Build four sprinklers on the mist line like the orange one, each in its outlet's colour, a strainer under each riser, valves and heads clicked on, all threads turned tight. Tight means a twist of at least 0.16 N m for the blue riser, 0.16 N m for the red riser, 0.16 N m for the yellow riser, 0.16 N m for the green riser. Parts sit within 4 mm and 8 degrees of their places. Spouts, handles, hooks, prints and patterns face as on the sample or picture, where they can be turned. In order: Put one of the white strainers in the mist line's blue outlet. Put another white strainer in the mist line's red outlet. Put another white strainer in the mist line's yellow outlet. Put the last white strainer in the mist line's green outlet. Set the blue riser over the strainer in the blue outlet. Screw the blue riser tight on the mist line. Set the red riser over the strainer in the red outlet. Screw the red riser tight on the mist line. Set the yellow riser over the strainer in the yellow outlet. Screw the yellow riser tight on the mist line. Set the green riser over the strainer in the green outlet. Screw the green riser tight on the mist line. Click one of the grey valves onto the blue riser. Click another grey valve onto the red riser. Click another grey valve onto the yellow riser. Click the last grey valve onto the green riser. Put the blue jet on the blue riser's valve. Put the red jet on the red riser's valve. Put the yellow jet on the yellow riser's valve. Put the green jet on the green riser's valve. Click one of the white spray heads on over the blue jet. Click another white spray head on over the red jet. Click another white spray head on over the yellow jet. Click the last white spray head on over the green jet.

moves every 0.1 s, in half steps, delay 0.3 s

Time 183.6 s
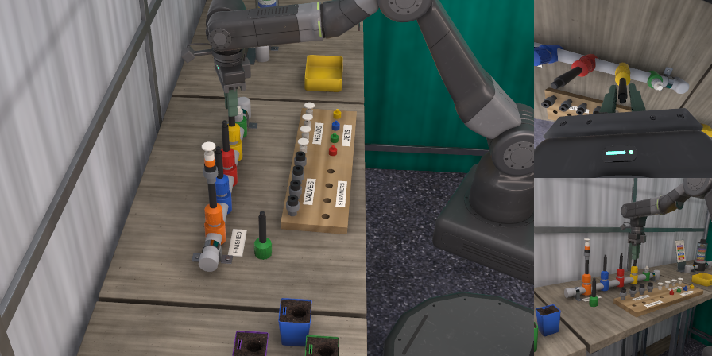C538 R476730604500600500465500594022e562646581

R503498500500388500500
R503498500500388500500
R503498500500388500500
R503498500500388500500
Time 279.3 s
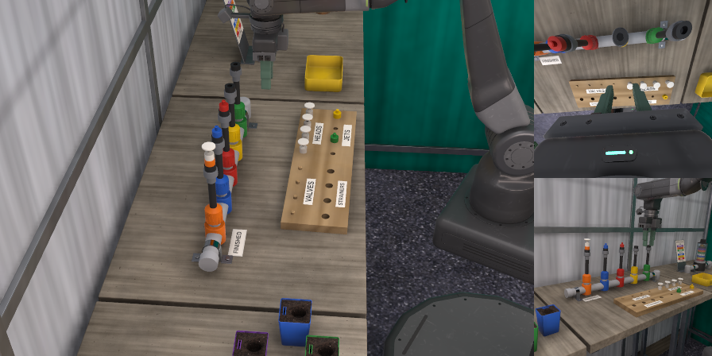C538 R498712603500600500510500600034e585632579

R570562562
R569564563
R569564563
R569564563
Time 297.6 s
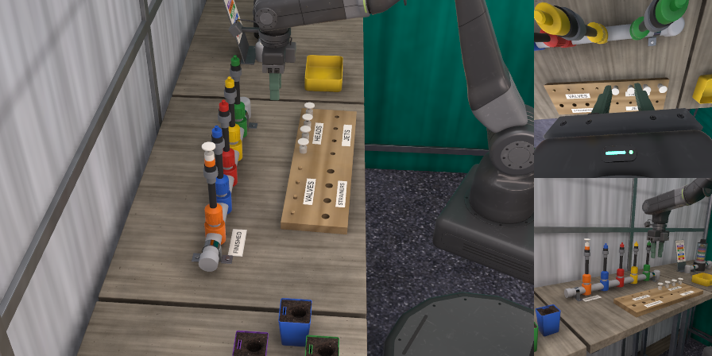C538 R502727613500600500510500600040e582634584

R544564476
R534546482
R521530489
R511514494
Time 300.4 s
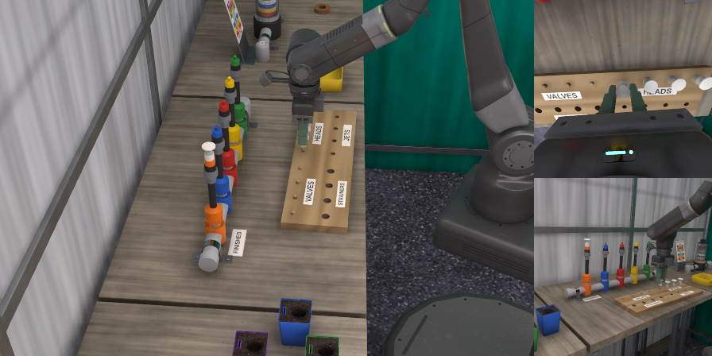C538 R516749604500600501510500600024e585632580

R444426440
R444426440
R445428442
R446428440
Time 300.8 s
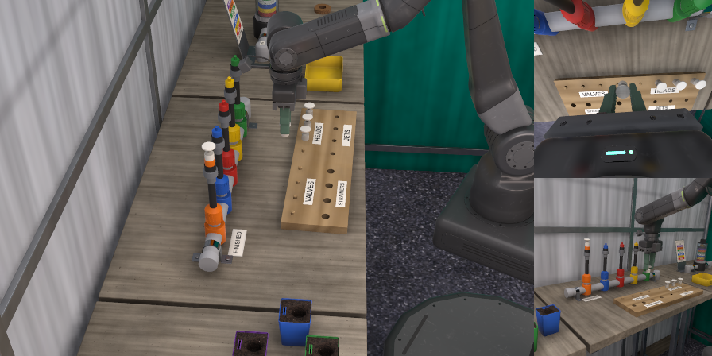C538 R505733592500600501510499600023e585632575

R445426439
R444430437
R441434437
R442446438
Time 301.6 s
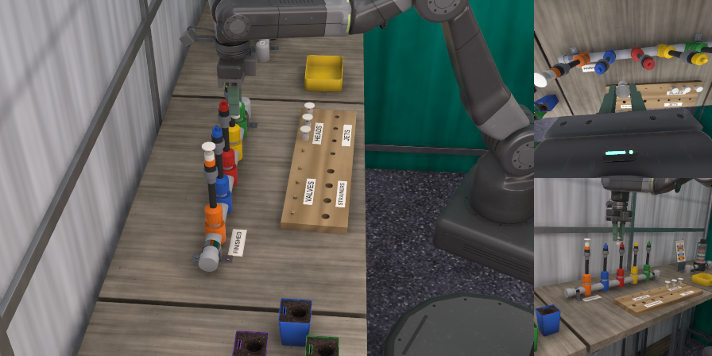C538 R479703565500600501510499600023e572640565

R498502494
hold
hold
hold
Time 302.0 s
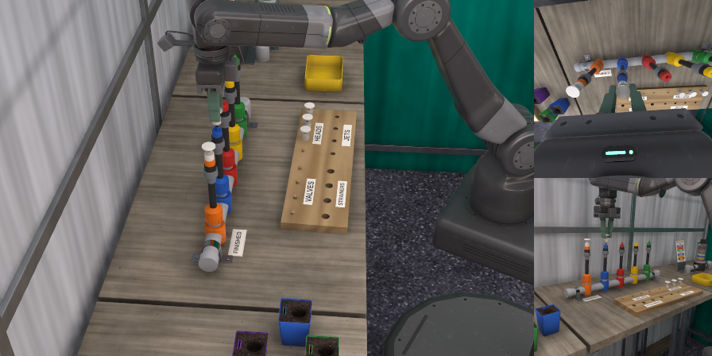C538 R471702557500600500510500599023e564646561

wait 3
R503502500
R504506502
R504508502
R504510502
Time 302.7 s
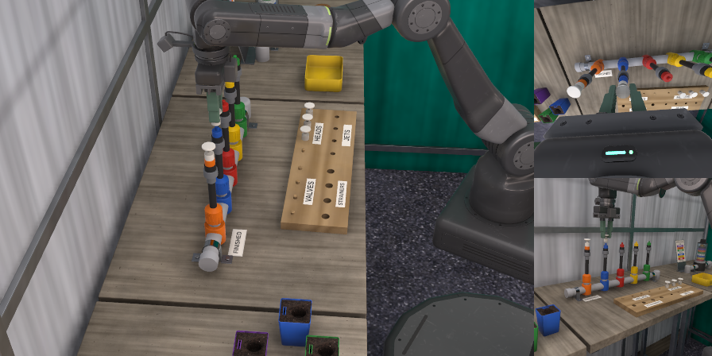C538 R471702557500600500510500600023e564646561

R504516502
R503522500
R503528500
R503534500
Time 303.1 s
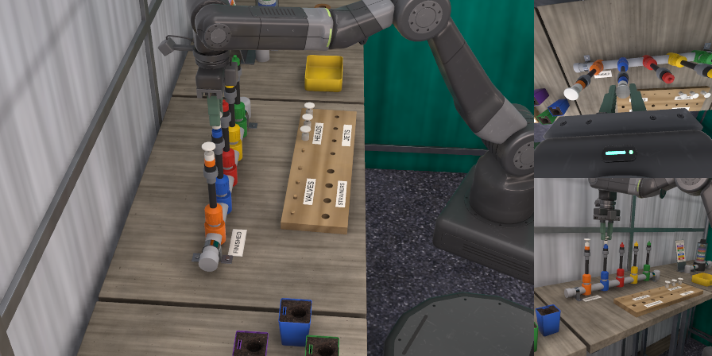C538 R472704557500600500510500600023e564646561

R500530500
hold
R500514500
R500502500
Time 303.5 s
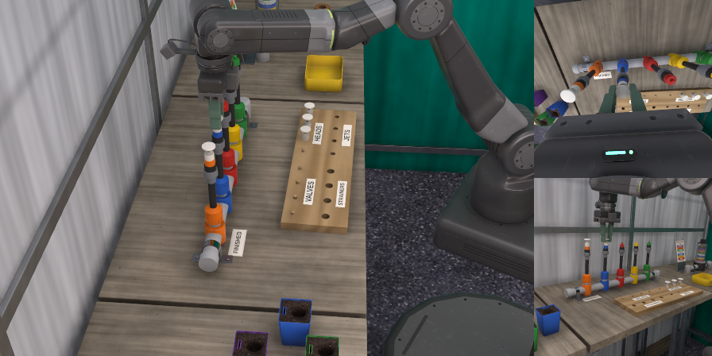C538 R472706557499600500510500600023e565645561

R501500502
R503500500
hold
hold
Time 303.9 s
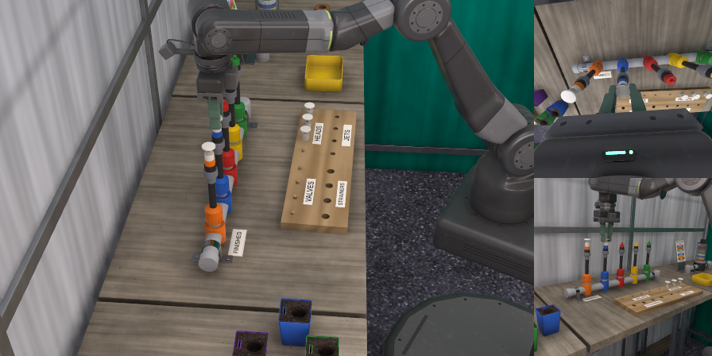C538 R471706557500600500510500600023e564646561

R503500500500500500517
hold
hold
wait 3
R504484502
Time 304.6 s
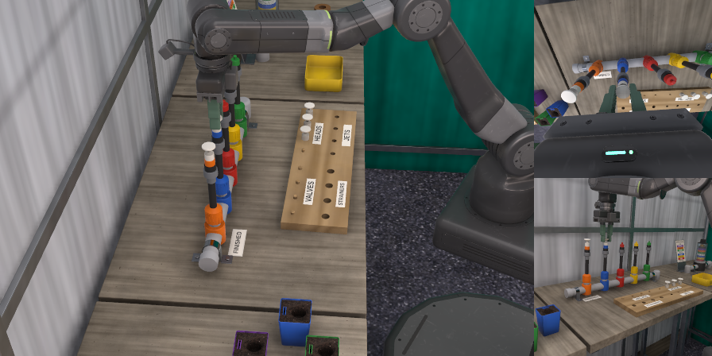C538 R471706557500600500510500600023e564646561

R504464502
R516454518
R538458546
R557480570
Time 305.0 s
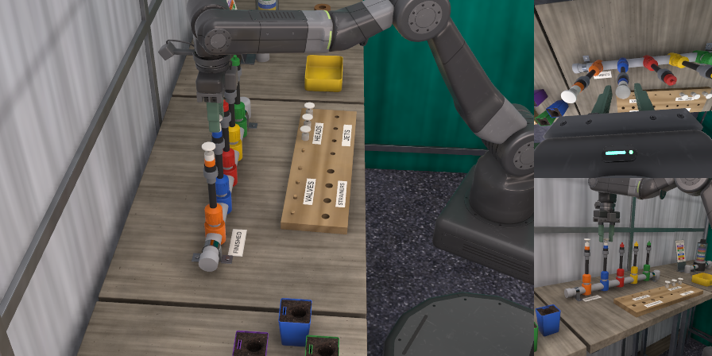C538 R471705557500600500510500600040e564646561

R564512580
R563540578
R559556573
R557564570
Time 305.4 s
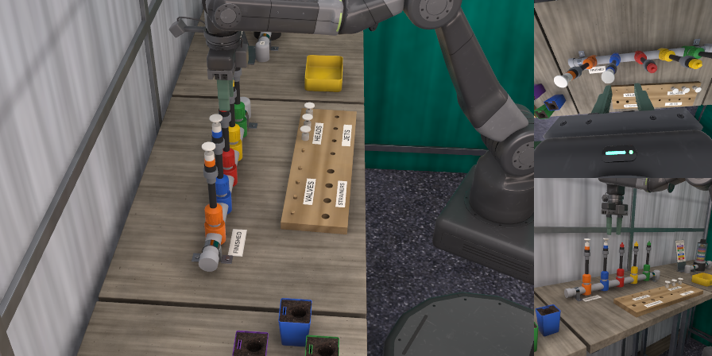C538 R478698566500600500510500600040e571640565

R555568568
R554570567
R553570565
R553570565
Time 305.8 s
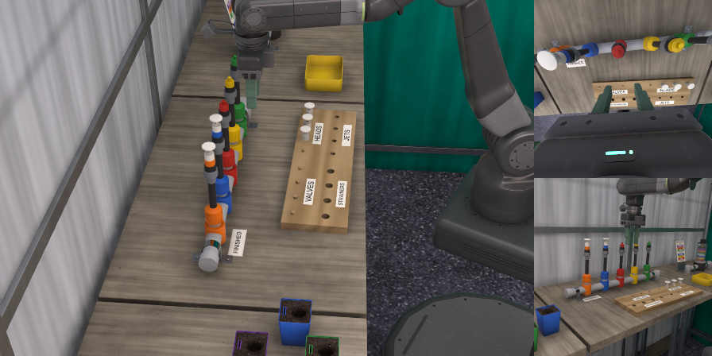C538 R491709582500600500510500600040e581634572

R553570565
R551570567
R551570567
R552568564
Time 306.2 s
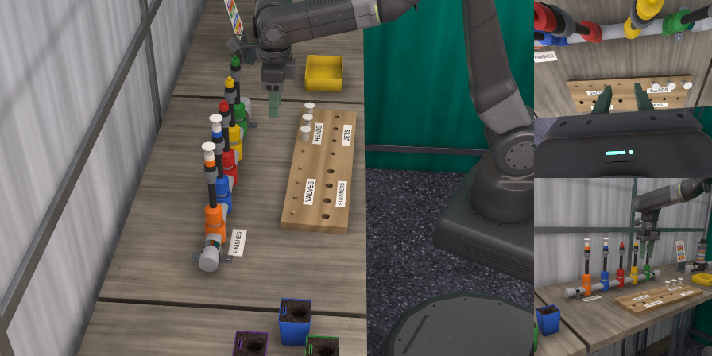C538 R502725596500600500510500600040e586632577

R548562559
R539550548
R527534532
R516520518
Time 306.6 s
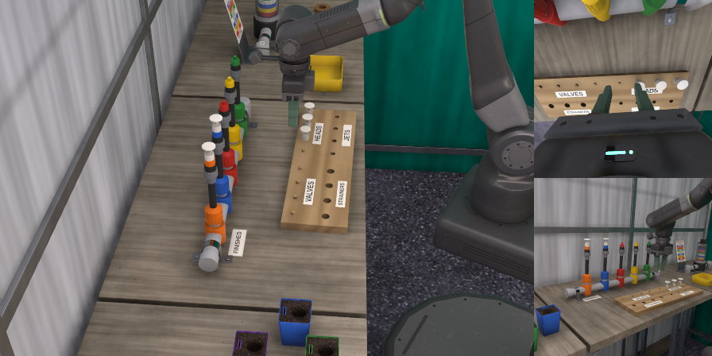C538 R513741610500600500510500600040e586632582

hold
hold
hold
hold
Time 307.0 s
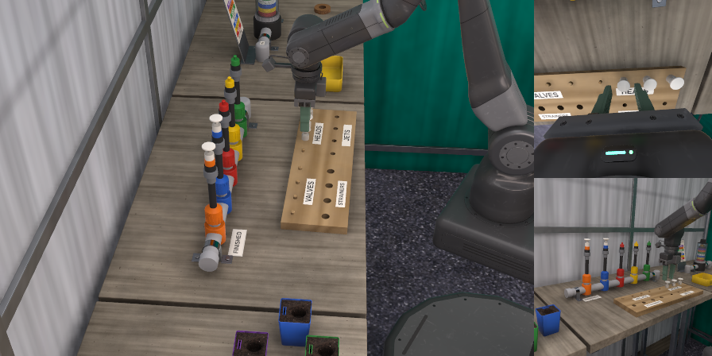C538 R519749618500600500510500600040e584633586

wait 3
R502512499
R502524499
R502528499
R502524499
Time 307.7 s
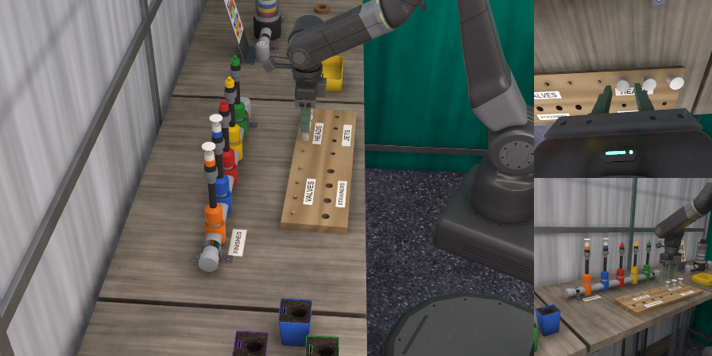C538 R519749618500600500510500600040e584633586

R502514499
hold
hold
R502498499500500500477
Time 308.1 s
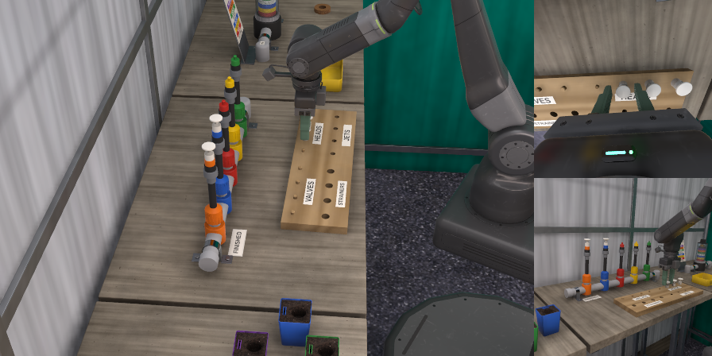C538 R519755618500600500510500600040e581635587

hold
hold
hold
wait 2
R503496500
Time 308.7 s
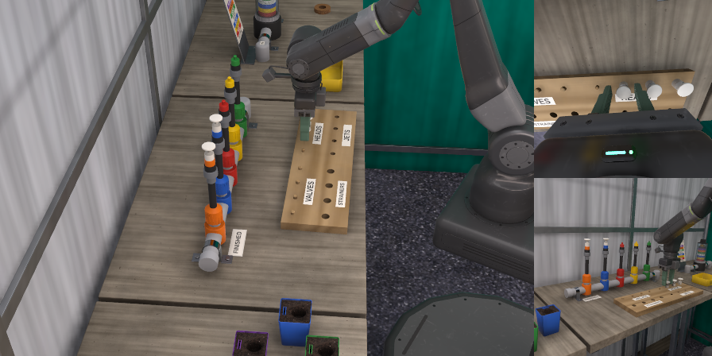C538 R518755618500600500510500600030e580635587

R503480500
R498458497500500500490
R481438482
R463428468
R450426458
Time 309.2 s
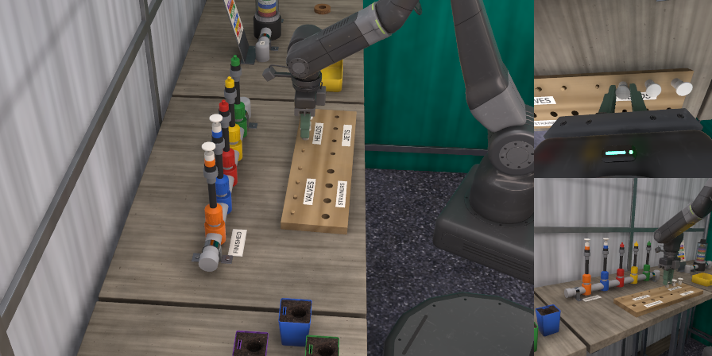C538 R519754618500600500510500600024e581634587

R446426453
R445426452
R445426454
R445426454
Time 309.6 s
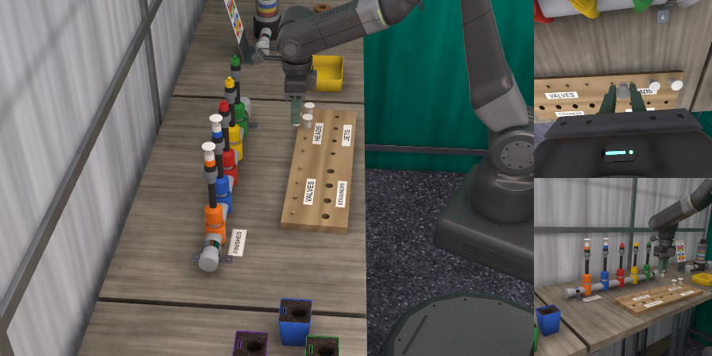C538 R511739612500600500510499600023e585633583

R445426452
R445426452
R443428453
R442432451
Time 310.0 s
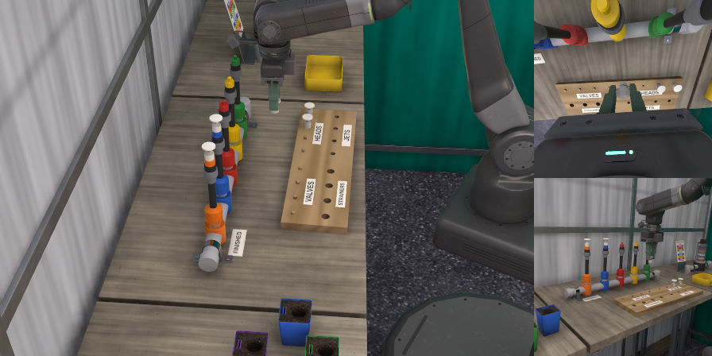C538 R499724602500600500510499600023e583633579

R441436450
R445454452
R450472458
R463490468
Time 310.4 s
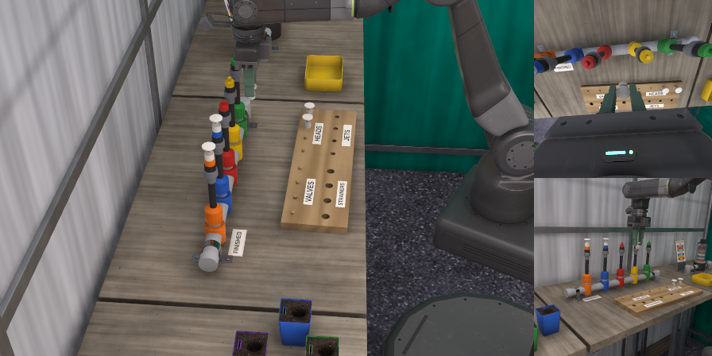C538 R486708591500600500510499599023e576637575

R477500480
R493502490
hold
hold
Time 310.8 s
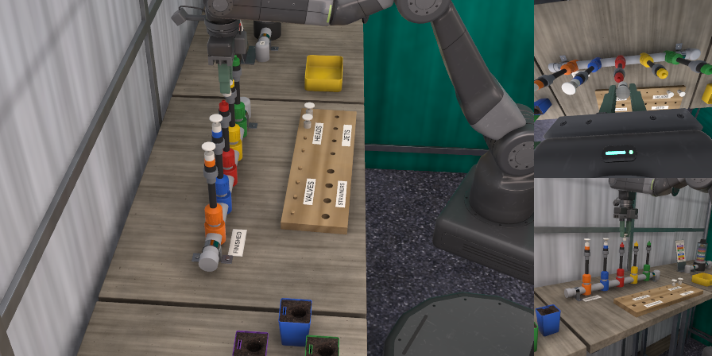C538 R475701582501600501510499599023e567643571

hold
hold
hold
R504498502
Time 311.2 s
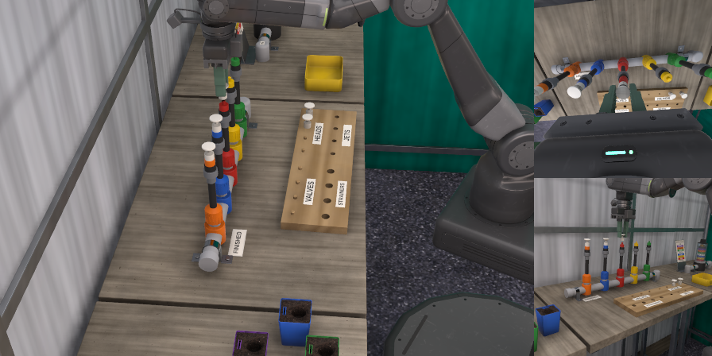C538 R473702581500600500510500600023e565644571

hold
R504498502
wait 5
R503502500
R503506500
R503510500
R503512500
R503516500
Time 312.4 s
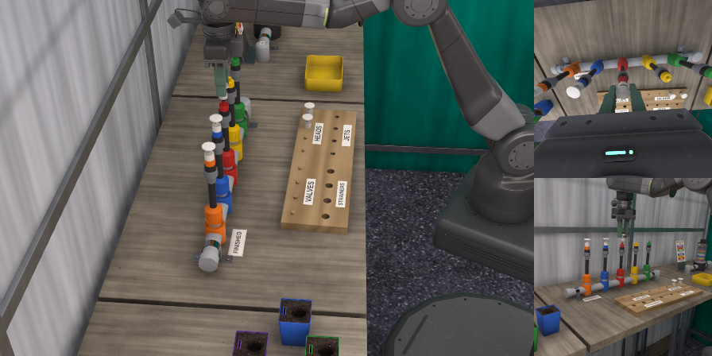C538 R473702581500600500510500600023e566644571

R504520502
R503528500
R503536500
R501536502
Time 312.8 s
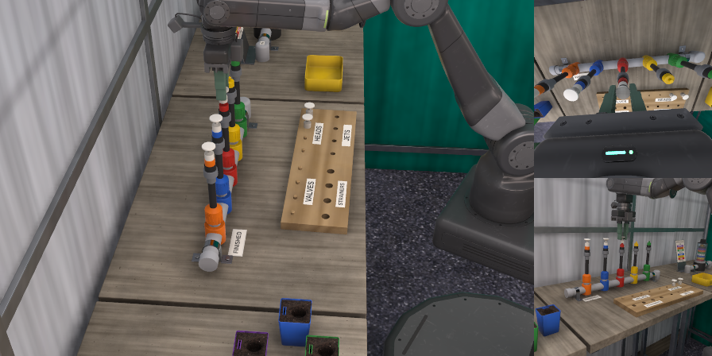C538 R473705581500600500510500600023e566644571

hold
R501514502
R501502502
R503498500
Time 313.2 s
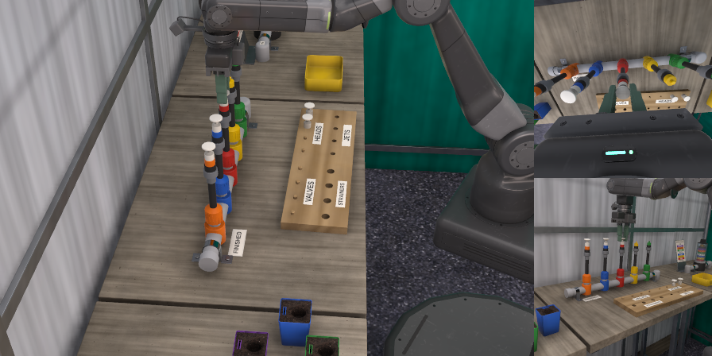C538 R474706581499600500510500600024e566643571

R503498500
hold
hold
R503498500500500500517
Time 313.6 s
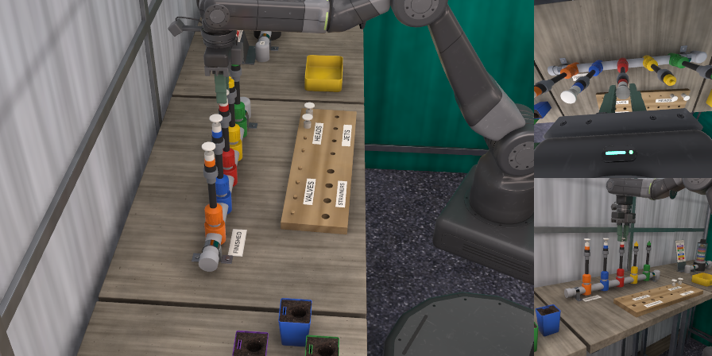C538 R473706581500600500510500600023e565644571

hold
hold
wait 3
R504488502
R504468502
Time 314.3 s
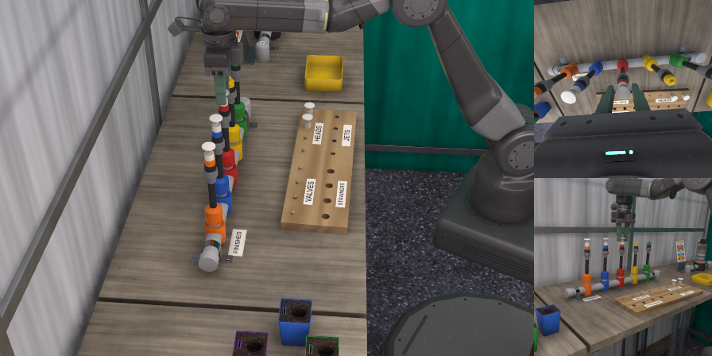C538 R473706581501600500510500600040e565644571

R513450513
R530446530
R549466551
R560508562
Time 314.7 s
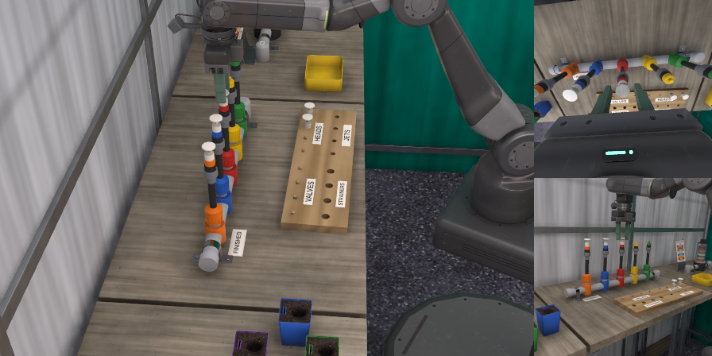C538 R473703581500600500510500600040e566644571

R564542567
R562560564
R558566559
R557570557
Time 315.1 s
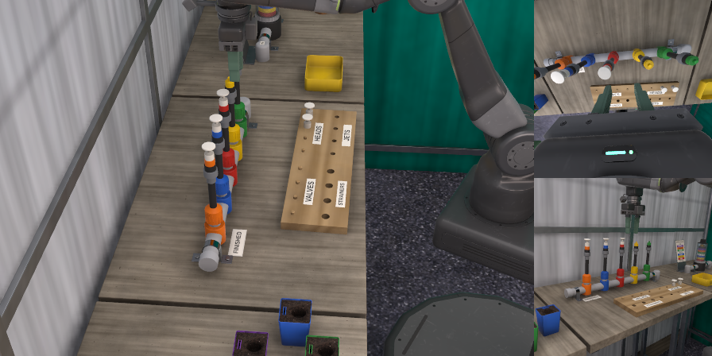C538 R482698590500600500510500600040e574638575

R556572556
R556572556
R554572554
R556572556
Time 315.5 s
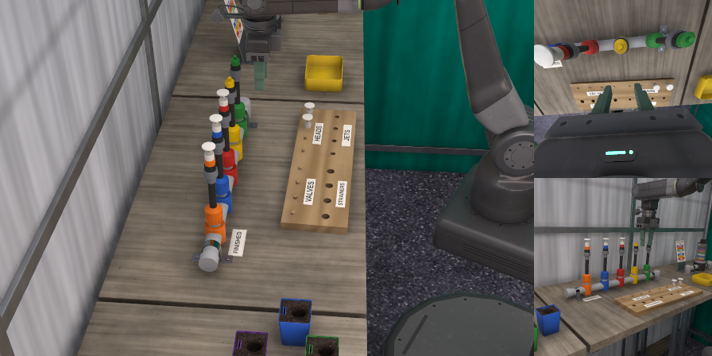C538 R495712603500600500510500600040e582634580

R554572557
R553572555
R552570551
R548564549
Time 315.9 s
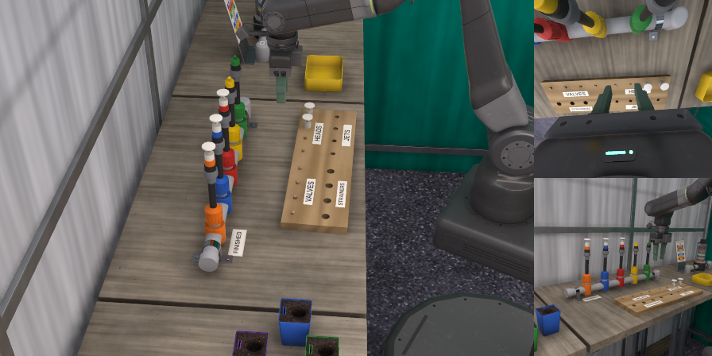C538 R506728615500600500510500600040e585633584

R541552539
R528536526
R517518515
hold
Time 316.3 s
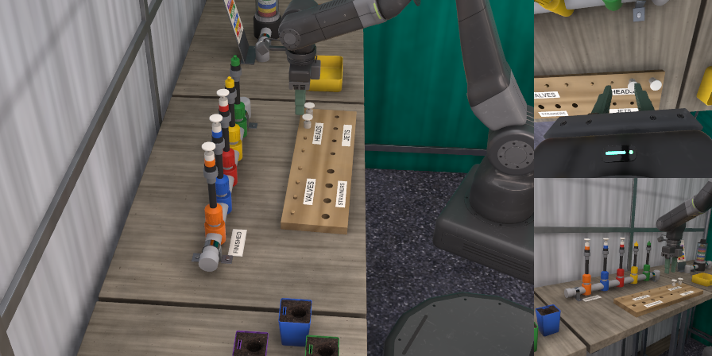C538 R517744627500600500510500600040e584634589

R503500500
hold
hold
hold
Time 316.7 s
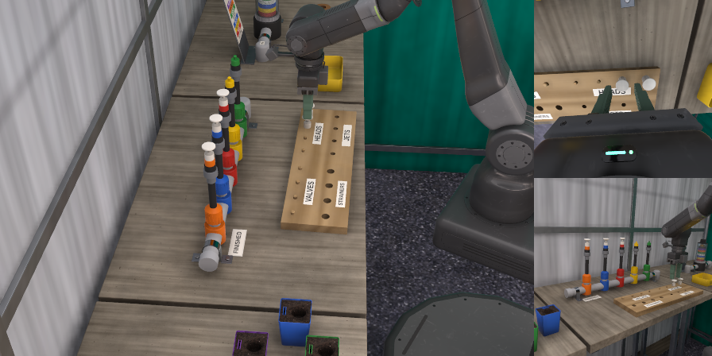C538 R521749631500600500510500600040e583634592

hold
R500498497
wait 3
R503512500
R503524500
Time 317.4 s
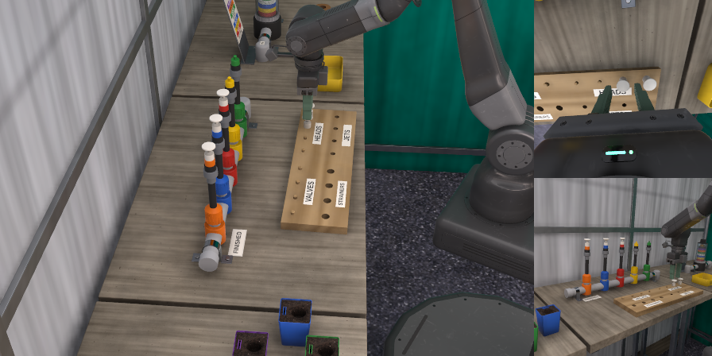C538 R520749631500600500510500600040e583634592

R502528499
R502524499
R502514499
R503504500
hold
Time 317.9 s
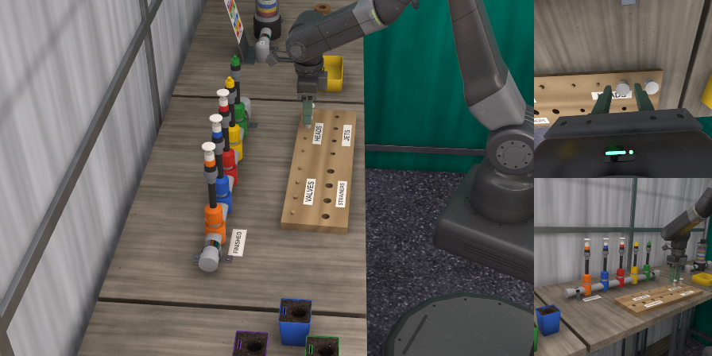C538 R520753631500600500510500600040e581636592

hold
R502498499498500501477
hold
hold
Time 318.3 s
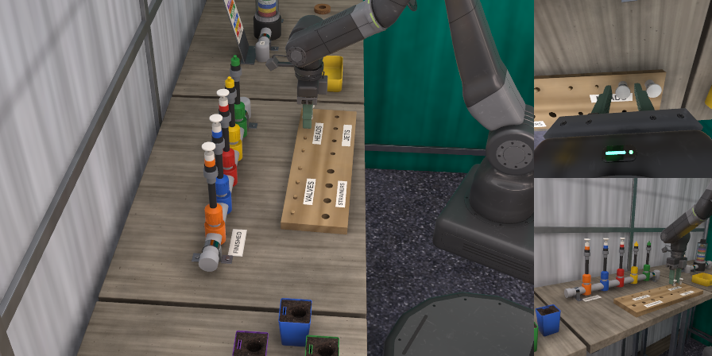C538 R521756631500600500510500600040e580636593

hold
hold
hold
R502494499
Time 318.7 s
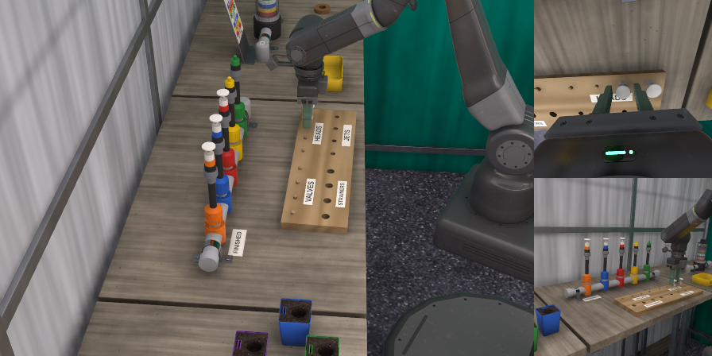C538 R520755631500600500510500599028e580636593

R502476499
R499452498500500500490
R483428488
R464414477
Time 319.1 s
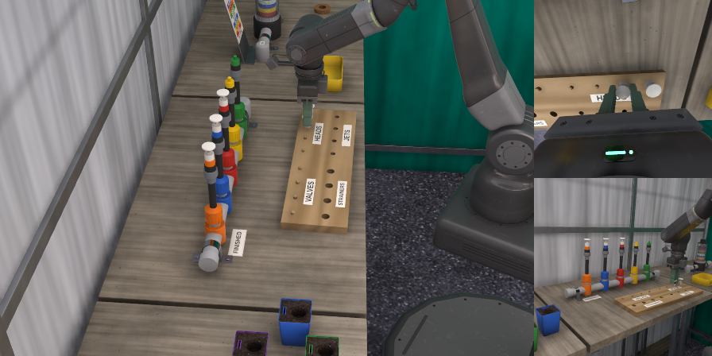C538 R520755631500600500510500600024e580636593

R449412466
R439416461
R434418460
R434418460
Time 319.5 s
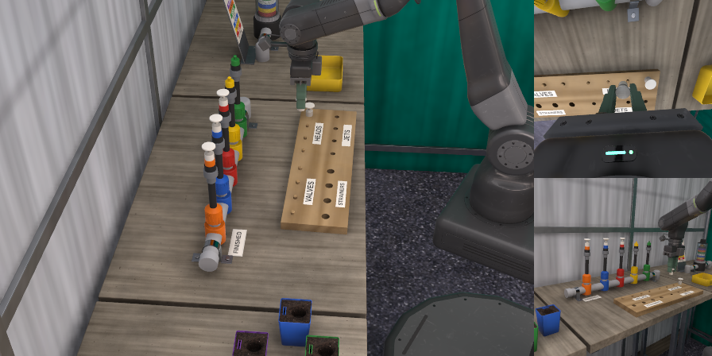C538 R515739627500600500510500600024e585633590

R435418459
R435420459
R433422458
R433426458
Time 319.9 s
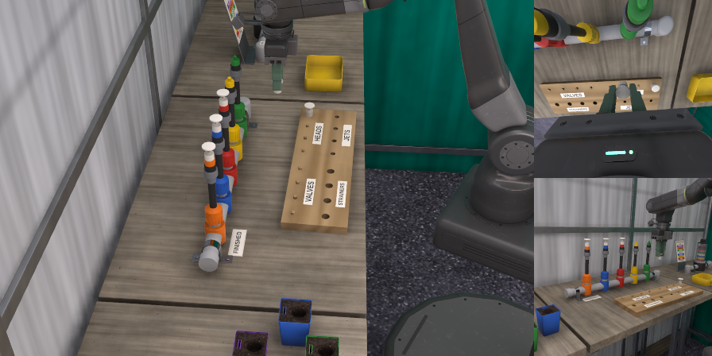C538 R500721619500600500510500600023e583634586

R433442458
R438460462
R452482471
R471498482
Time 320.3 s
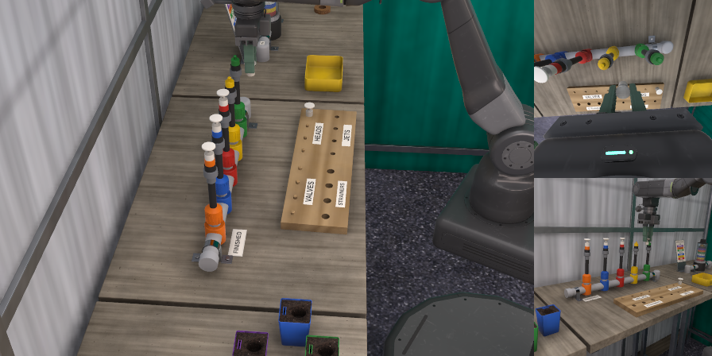C538 R485705610500600500510500599023e575638583

R488504491501500502500
hold
hold
hold
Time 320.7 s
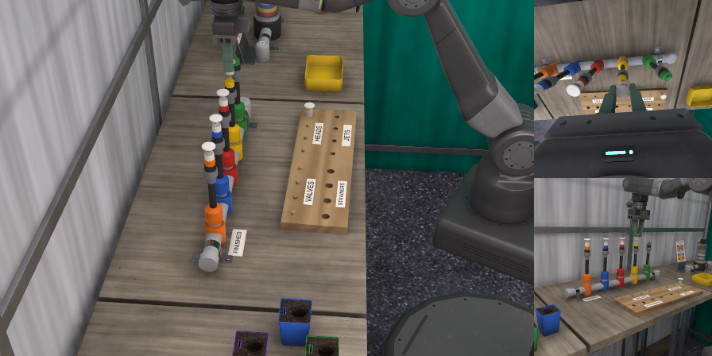C538 R476702604500600500510500600023e566643581

hold
hold
hold
R502498503
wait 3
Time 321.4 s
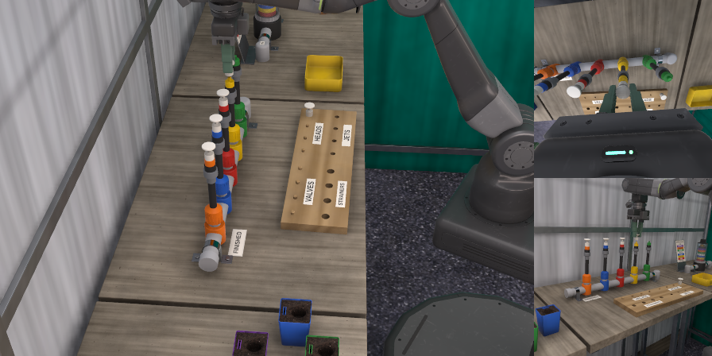C538 R476702604500600500510500599023e566644581

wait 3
R504502499
R504506499
R504508499
R503512500
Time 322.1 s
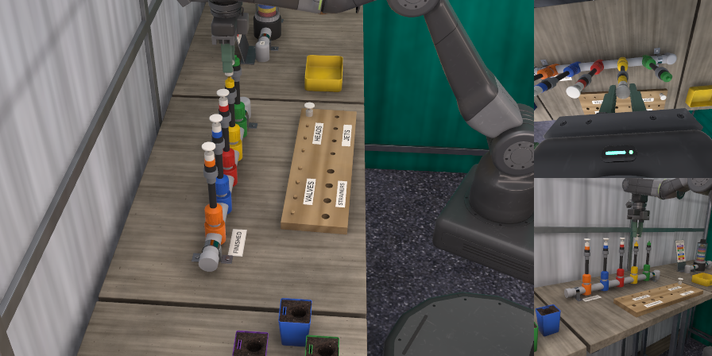C538 R476702604500600500510500599023e566644581

R503516500
R503522500
R503528500
R503534500
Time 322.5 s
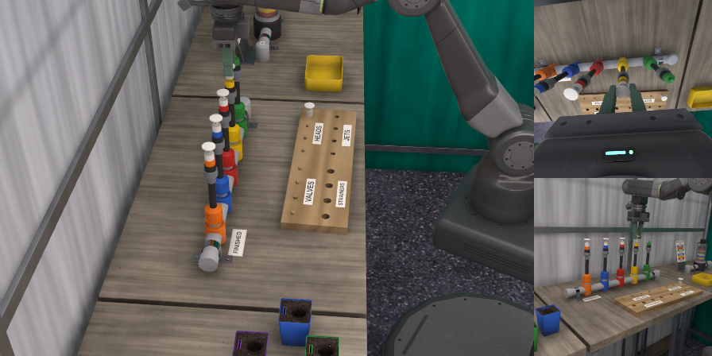C538 R476704604500600500510500599023e566643581

R503530500
hold
R500514500
R500502500
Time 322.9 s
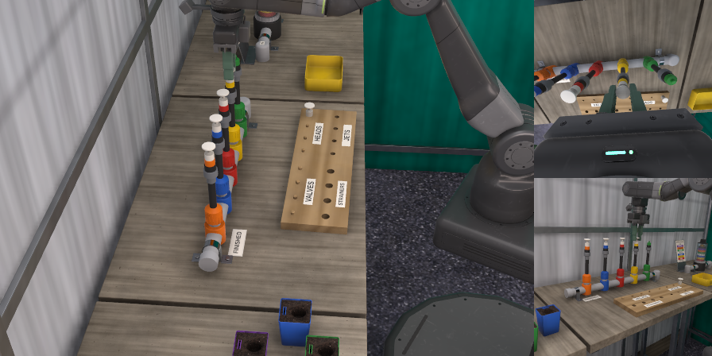C538 R476706604498600501510500599023e566643581

R503500500
R503498500
hold
hold
